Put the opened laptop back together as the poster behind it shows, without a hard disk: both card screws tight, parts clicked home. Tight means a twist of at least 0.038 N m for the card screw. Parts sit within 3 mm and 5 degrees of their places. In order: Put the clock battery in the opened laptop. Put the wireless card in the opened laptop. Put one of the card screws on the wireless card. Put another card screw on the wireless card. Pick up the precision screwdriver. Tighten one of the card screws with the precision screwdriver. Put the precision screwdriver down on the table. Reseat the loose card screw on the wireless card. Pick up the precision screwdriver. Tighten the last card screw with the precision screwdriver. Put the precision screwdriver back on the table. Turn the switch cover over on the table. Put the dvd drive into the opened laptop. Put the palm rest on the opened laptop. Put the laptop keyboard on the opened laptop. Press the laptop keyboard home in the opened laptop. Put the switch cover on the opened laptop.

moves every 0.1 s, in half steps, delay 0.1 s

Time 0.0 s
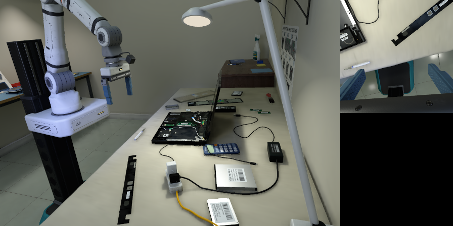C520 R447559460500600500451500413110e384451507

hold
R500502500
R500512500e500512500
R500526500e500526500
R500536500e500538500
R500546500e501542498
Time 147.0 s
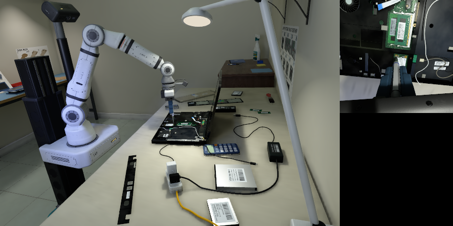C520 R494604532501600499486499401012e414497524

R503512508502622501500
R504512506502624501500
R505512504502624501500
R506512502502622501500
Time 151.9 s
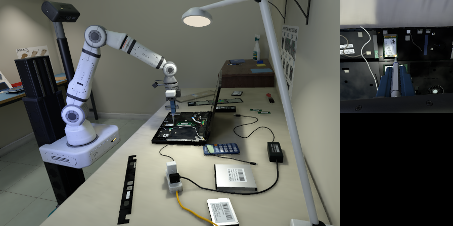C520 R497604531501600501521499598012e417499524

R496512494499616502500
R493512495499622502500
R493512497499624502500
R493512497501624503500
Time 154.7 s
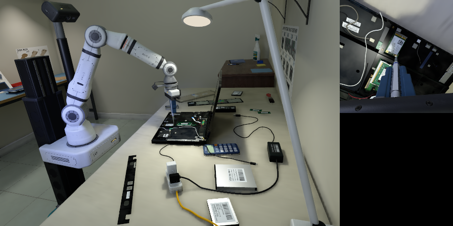C520 R497604532500600500467500594012e417499524

hold
R500504500
R500498500500492500500
R499496502500452500500
R496496505500408500500
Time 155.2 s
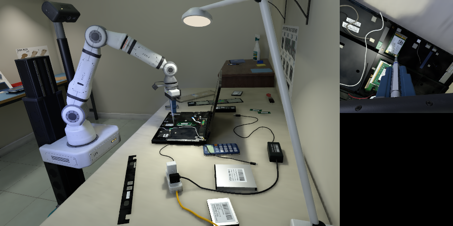C520 R497604532500600500465500594012e417499524

R496498505500384500500
R496500505500380500500
R495500502500380500500
R493500502500380500500
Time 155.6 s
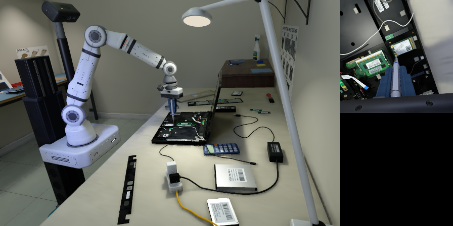C520 R496603533500600500410500543012e416498524

R492500499500380500500
R494500500500380500500
R494498498500378500500
R495498496500378500500
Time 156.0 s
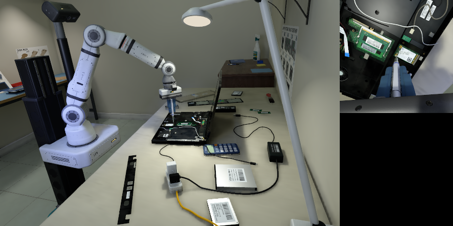C520 R495603533500600500410500457012e415498525

R496500494500380500500
R496500494500380500500
R498500493500380500500
R500500494500380500500
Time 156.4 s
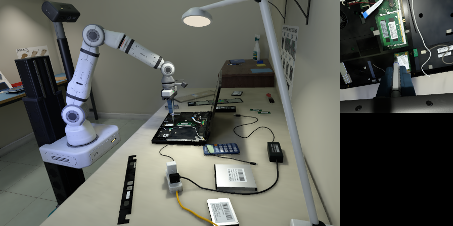C520 R494603532500600500477500403012e414497524

R500500494500378500500
R502500494498378499500
R504500495498380499500
R506500496500380500500
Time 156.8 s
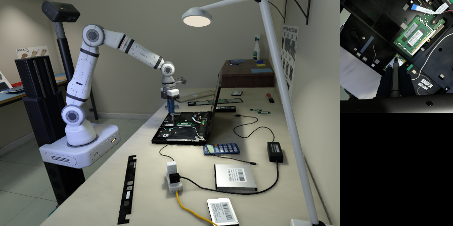C520 R494603531500600500562500421012e414497524

R506500496500380500500
R505498498500380500500
R506498500500378500500
R506500502500378500500
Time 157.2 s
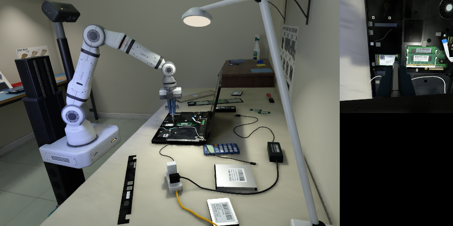C520 R495603530500600500600500510012e416498523

R506500502500380500500
R505500504501380498500
R504500506501380498500
R502500505500388500500
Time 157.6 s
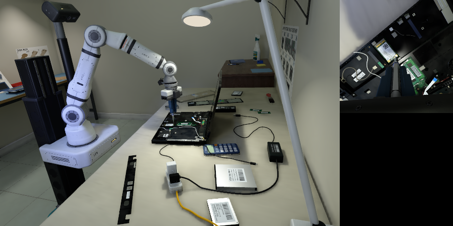C520 R496603530500600500564500577012e416498524

R501500503500428500500
R500502500
R500506500500496500500
R500512500500508500500
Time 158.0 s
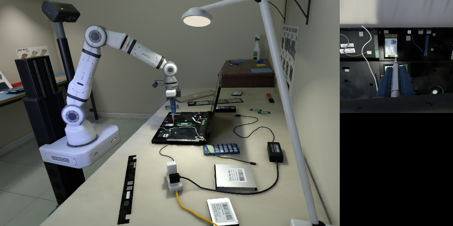C520 R497604531500600500515500599012e417499524

R498512499500550500500
R497512497500594500500
R495512496500616500500
R495512496502622501500
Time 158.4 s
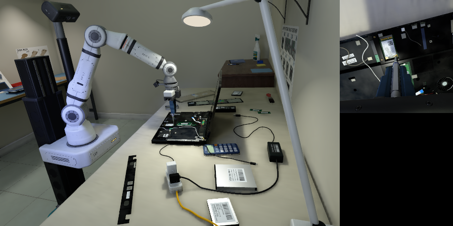C520 R496604531500600500547500588012e417499524

R494512498502624501500
R494512498501624503500
R494512500499624502500
R493512502500622500500
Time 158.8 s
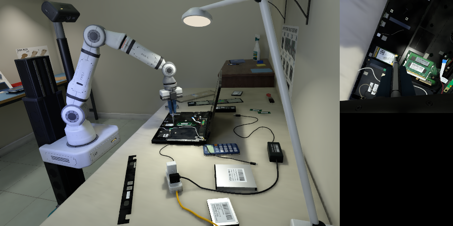C520 R495604530500600500600500508012e416498523

R492512503500622500500
R494512504502624501500
R496512505501624503500
R495512507501622503500
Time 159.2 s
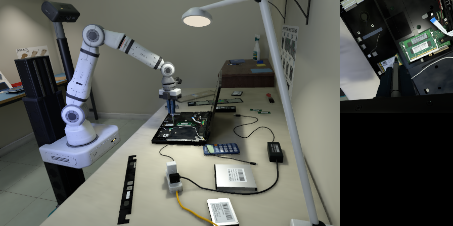C520 R494604530501600500576499435012e415498524

R497512507502622501500
R497512507502622501500
R499512508502624501500
R502512507501624503500
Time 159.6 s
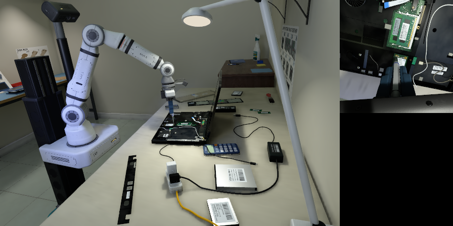C520 R494604532501600500497500400012e414497524

R503512508501622503500
R504512506502622501500
R505512504502622501500
R506512502502624501500
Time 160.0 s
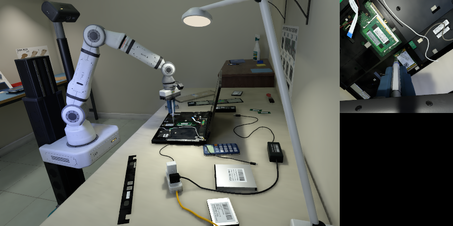C520 R494604533500600499420500440012e415498525

R506512502502624501500
R506512500502622501500
R504512500502622501500
R505512498500624500500
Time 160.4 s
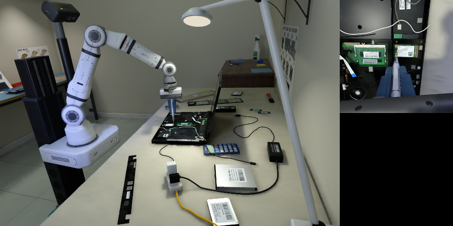C520 R496604533500600500403500524012e416498525

R503512497500624500500
R504512495502614501500
R501512496502572501500
R500512500500528500500
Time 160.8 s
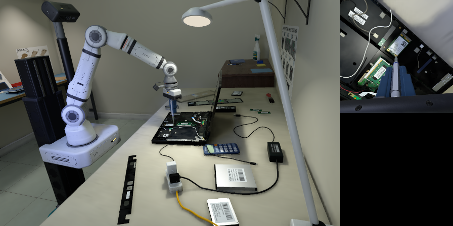C520 R497604532500600500456500590012e417499524

hold
R499512502500502500500
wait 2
R500504500
R500498500500494500500
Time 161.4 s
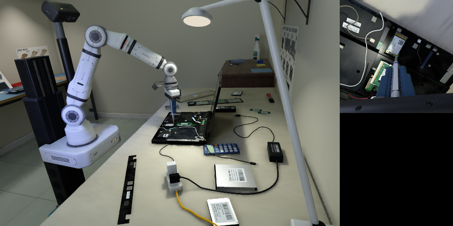C520 R497604532500600500468500595012e417499524

R499496504500452500500
R498496506500406500500
R496498505500384500500
R494500504500380500500
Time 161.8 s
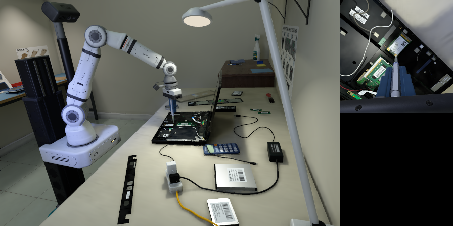C520 R496604533500600500437500578012e417499524

R492500503500380500500
R493500502500380500500
R494500500500380500500
R494500498500380500500
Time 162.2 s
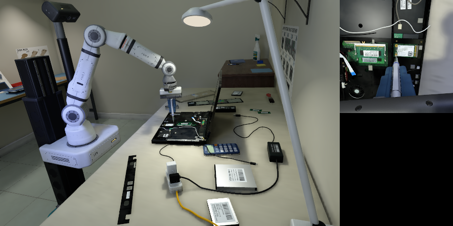C520 R495604533500600500400500500012e415498525

R495500496500378500500
R495498496499378502500
R495498496499380502500
R498500495500380500500
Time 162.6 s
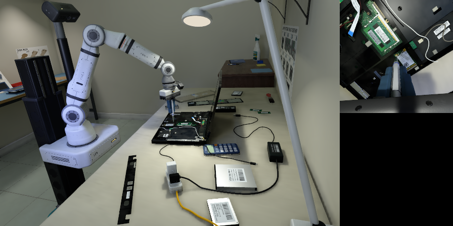C520 R494603533500600500438500422012e415498524

R498500493500380500500
R498500493500380500500
R500500494500378500500
R502500494500378500500
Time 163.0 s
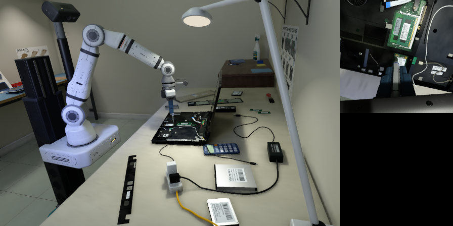C520 R494603531500600500521500402012e414497524

R504500495500380500500
R504500495500380500500
R505500498500380500500
R507498498501380498500
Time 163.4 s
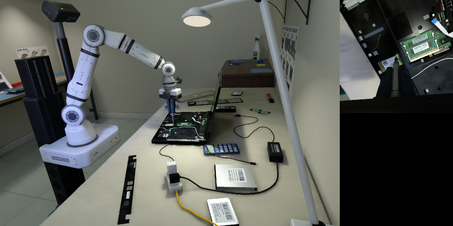C520 R494604530499600500590501456012e415498523

R506498500501378498500
R506500500501378498500
R506500502498380499500
R505500504498380499500
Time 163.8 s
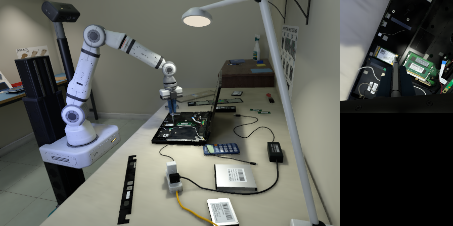C520 R496603530500600500591500542012e416498523

R504500506500380500500
R502500505500388500500
R501500503500428500500
R499502502
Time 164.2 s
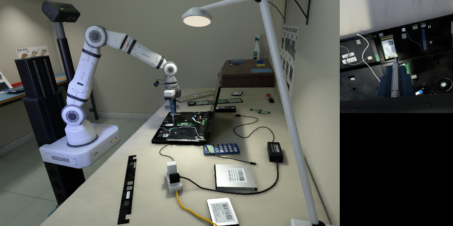C520 R497604531500600500526500596012e417499524

R500508500
R500512500500508500500
R499512497500548500500
R498512495502594501500
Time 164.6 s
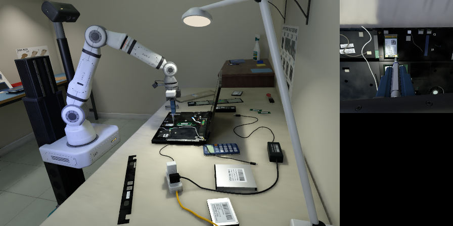C520 R497604531500600500521500598012e417499524

R496512494502618501500
R495512496500622500500
R494512498499624502500
R494512500499624502500
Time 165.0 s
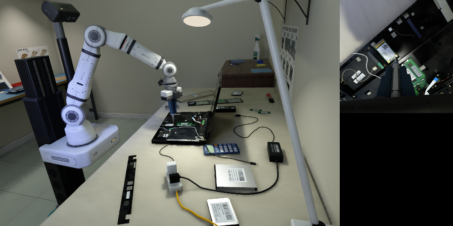C520 R496604530500600500580500560012e416498523

R494512500500622500500
R493512502500622500500
R493512502502624501500
R494512504502624501500
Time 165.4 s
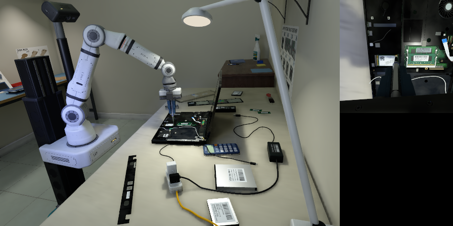C520 R495604530501600500597499475012e415498523

R494512504501624503500
R495512507501622503500
R497512507501622503500
R499512508502622501500
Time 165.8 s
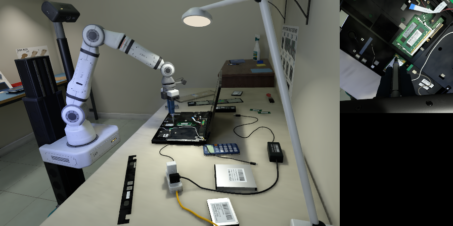C520 R494604531500600500541500409012e415498524

R499512508502624501500
R502512507502624501500
R503512508502622501500
R504512506502622501500
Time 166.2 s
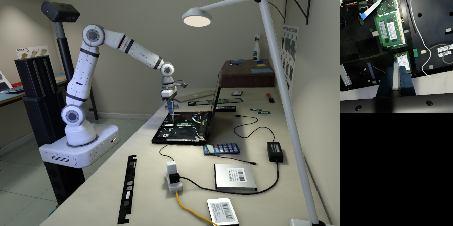C520 R494604532501600499444500417012e415498524

R505512504502624501500
R506512502502624501500
R506512502502622501500
R506512500502622501500
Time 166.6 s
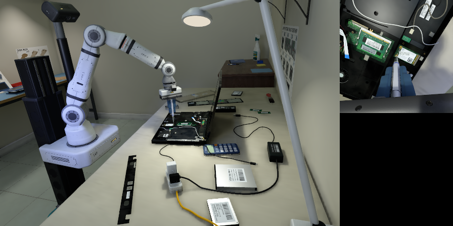C520 R495604533500600499400500491012e416498525

R507512498502622501500
R505512498502624501500
R503512497503624499500
R503512497501614498500
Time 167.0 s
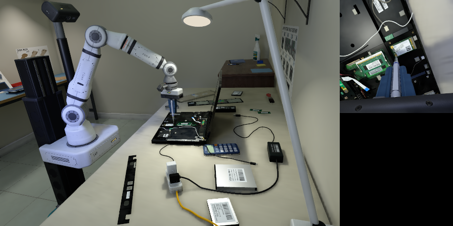C520 R496604532500600500431500572012e417499524

R501512498500574500500
hold
R500512500
hold
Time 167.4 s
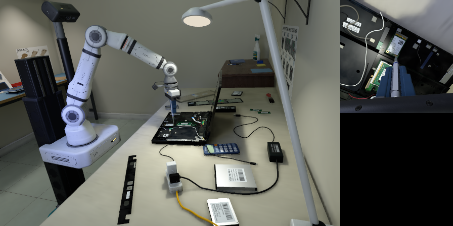C520 R497604532500600499467501594012e417499524

hold
R500504500
R500498500500494500500
R499496504500452500500
R498496506500406500500
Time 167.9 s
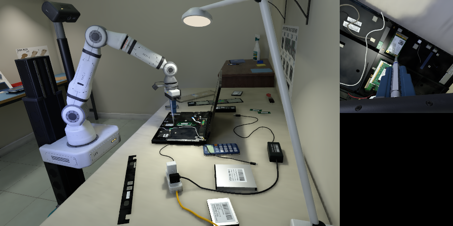C520 R497604532500600500454500589012e417499524

R496498505500384500500
R494500504502380501500
R493500502502380501500
R493500502500380500500
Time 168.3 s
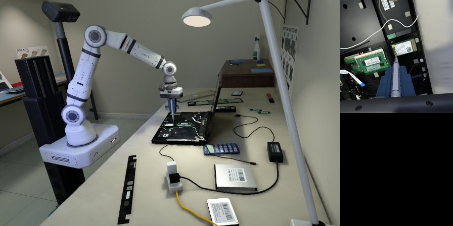C520 R496604533500600500405500533012e416498524

R494500500500380500500
R494500500500380500500
R495500496500380500500
R495500496500380500500
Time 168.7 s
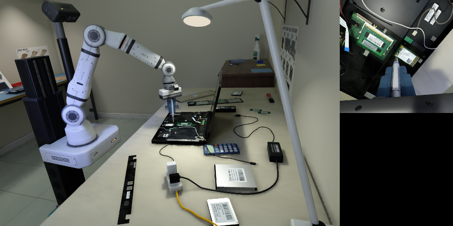C520 R494604533500600500422500438012e415498524

R495500496500378500500
R496500494500378500500
R498498493500380500500
R500498494500380500500
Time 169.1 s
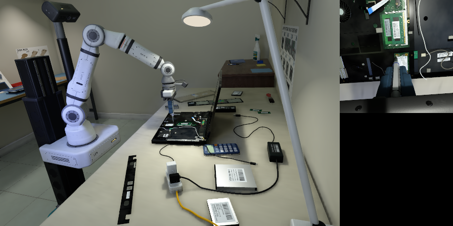C520 R494604532500600500488500401012e415497524

R502500494498380499500
R502500494498380499500
R502500494500378500500
R504500495500378500500
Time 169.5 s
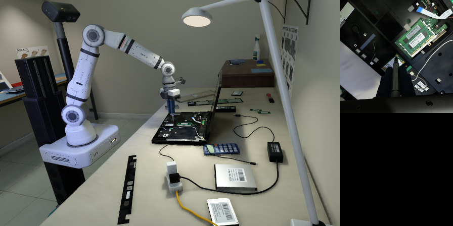C520 R494604531500600500570500429012e415498524

R506500496500380500500
R507500498500380500500
R506500500500380500500
R506500502500380500500
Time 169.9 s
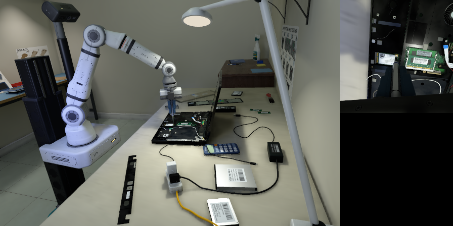C520 R495604530500600500600500510012e416498523

R506498502501378498500
R505498504501378498500
R504500506500380500500
R502500505500388500500
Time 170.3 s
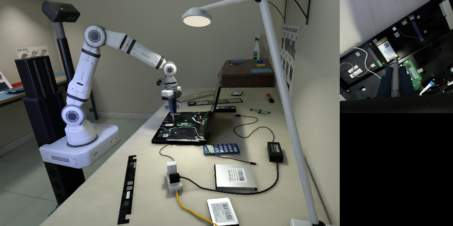C520 R496604531500600500554500584012e416498524

R501500503500428500500
R500502500
R500508500500496500500
R500512500500508500500
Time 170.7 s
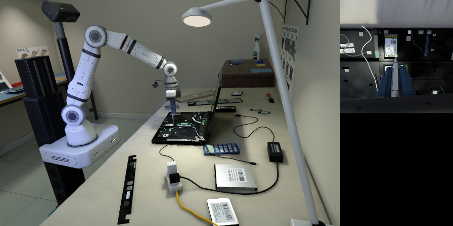C520 R497604531500600500514500599012e417499524

R499512497500550500500
R497514497500594500500
R495514496500618500500
R495514496500622500500
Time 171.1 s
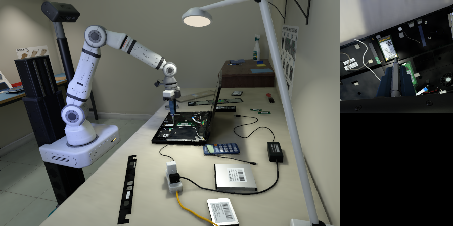C520 R496604530501600500565500576012e417498524

R494514498502622501500
R494514498502624501500
R494514500502624501500
R493512502501624503500
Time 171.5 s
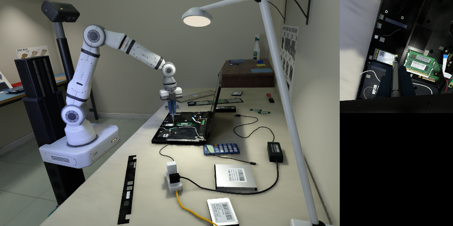C520 R495604530501600500600499508012e416498523

R492512503501624503500
R494514504501622503500
R493514506502622501500
R495512507501622503500
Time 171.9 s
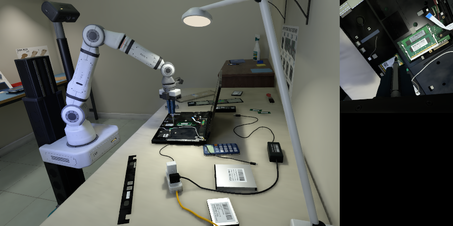C520 R494604530501600500569500427012e415498524

R497512507501624503500
R499512508501624503500
R499514508502622501500
R502514507502622501500
